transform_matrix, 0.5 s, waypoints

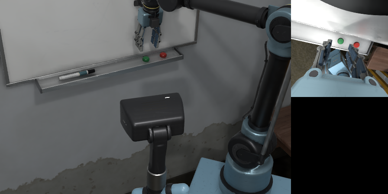R 479 485 1024, 12 12 -99, 71 -70 0, 56. Camera -1130 -63 1970, 77 26 -58, 33 -94 1
matrix: 0.691 0.714 0.116 0.479 0.704 -0.700 0.118 0.485 0.165 0.000 -0.986 1.024; gripper: 0.056

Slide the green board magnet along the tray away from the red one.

matrix: 0.691 0.714 0.116 0.491 0.704 -0.700 0.118 0.493 0.165 0.000 -0.986 0.957; gripper: 0.044
